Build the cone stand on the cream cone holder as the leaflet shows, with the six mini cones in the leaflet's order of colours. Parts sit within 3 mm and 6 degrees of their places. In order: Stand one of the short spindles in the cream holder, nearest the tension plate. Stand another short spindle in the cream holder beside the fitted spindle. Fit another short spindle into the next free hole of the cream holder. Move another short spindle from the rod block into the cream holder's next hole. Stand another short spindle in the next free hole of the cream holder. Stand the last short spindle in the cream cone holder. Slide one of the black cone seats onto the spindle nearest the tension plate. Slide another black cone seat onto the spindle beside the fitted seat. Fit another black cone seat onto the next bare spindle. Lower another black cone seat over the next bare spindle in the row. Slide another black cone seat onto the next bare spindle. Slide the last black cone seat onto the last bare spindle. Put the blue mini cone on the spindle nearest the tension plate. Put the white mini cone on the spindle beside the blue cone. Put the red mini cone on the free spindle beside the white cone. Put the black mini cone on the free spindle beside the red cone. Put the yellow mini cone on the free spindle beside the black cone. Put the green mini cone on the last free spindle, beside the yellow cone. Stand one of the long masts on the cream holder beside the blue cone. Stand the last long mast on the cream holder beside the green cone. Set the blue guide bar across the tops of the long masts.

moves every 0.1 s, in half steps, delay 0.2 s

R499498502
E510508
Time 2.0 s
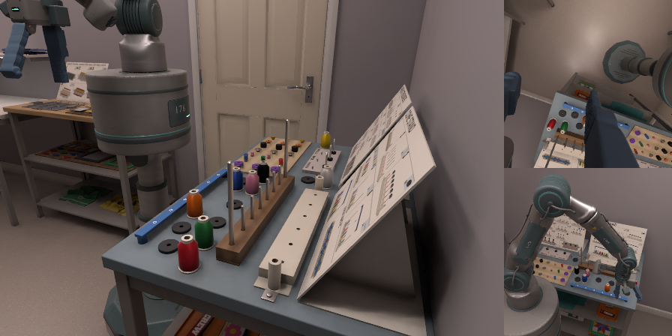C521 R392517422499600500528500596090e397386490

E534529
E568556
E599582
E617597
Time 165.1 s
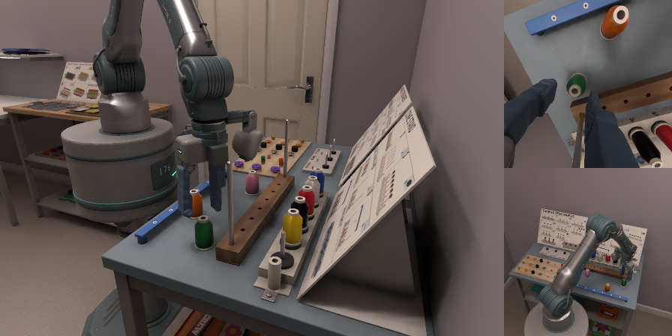C521 R476577391501600500583500555049e435444444

hold
R497502501
R495508497502502501500
R495514497
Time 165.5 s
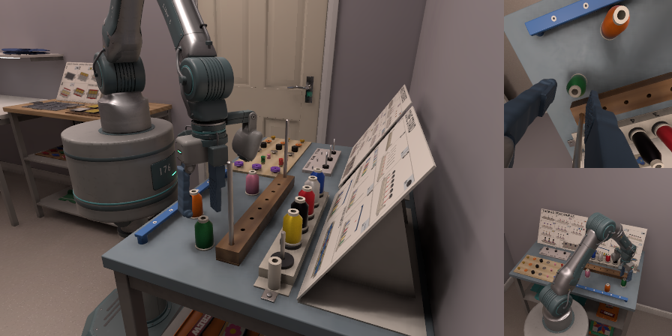C521 R476577391501600499583500555049e435444444

R497520501
R500530504
R500538504
R497538501
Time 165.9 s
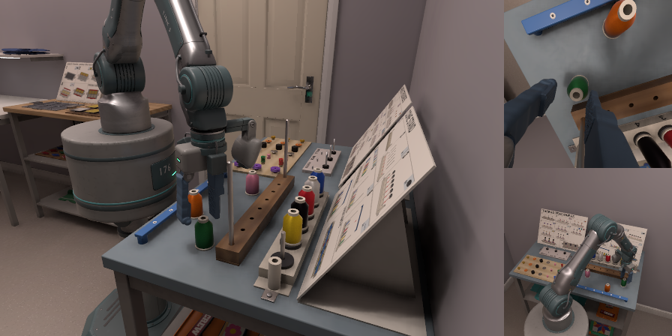C521 R476581391500600500584500554049e436446442

R496532500
R497520501
R497512501
R497504501
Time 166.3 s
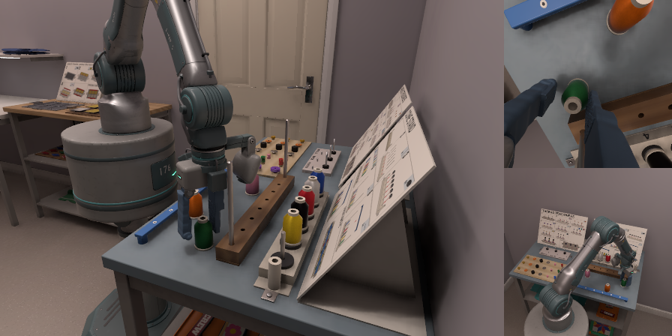C521 R475589390500600500584500554049e439451439

R499500502
hold
R498498503499500502476
hold
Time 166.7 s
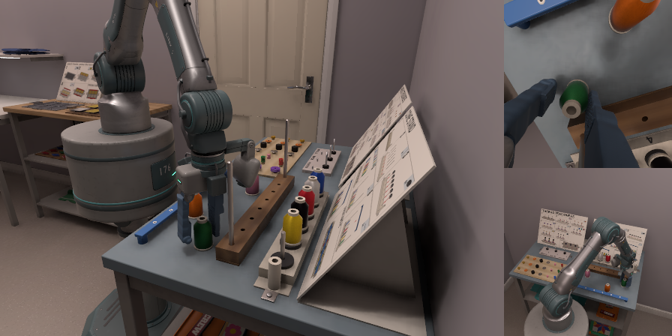C521 R475591390500600500584500554049e440452438

hold
hold
R499496502
hold
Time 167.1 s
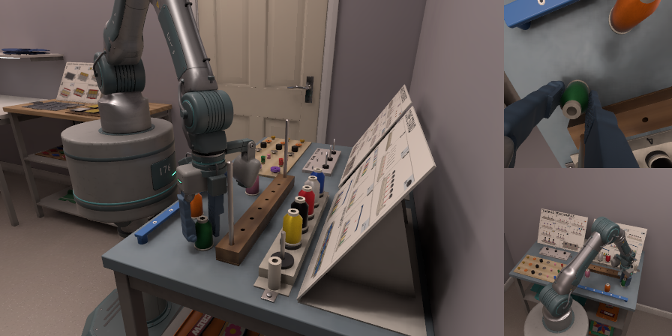C521 R475591390499600500584501555037e440452438

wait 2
R501480503
R501458503
R499428502
R500406504
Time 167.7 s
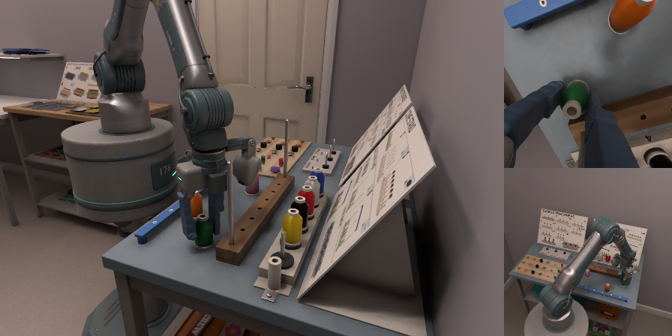C521 R475588390499600500584501554037e439451438

R510394506
R525398513
R554426523500508500500
R584458532500518500500
